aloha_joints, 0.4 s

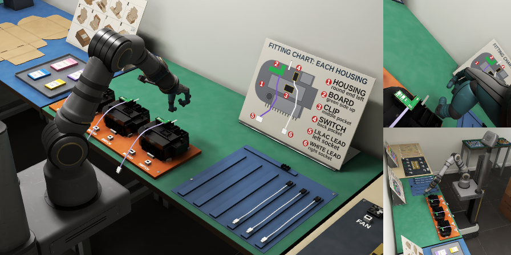R joints 21 27 38 110 -69 23 68, 537 98 127, 0 0 -100, 100 1 0, 14, tips 14 21 91, 14 58 92, 5 36 62. Torso joints 552. Base. Camera -518 -1065 1079, 58 61 -55, 72 -69 -1
[0.359, 0.479, 0.670, 1.928, -1.204, 0.407, 1.194, 0.17, 0.014, 0.021, 0.091, 0.014, 0.058, 0.092, 0.005, 0.036, 0.062, 0.552, 0.000, 0.000, 0.000]

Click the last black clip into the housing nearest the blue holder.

[0.691, 0.627, 0.785, 1.786, -1.051, 0.382, 0.740, 0.17, 0.014, 0.021, 0.091, 0.014, 0.058, 0.092, 0.005, 0.037, 0.062, 0.552, 0.000, 0.000, 0.000]
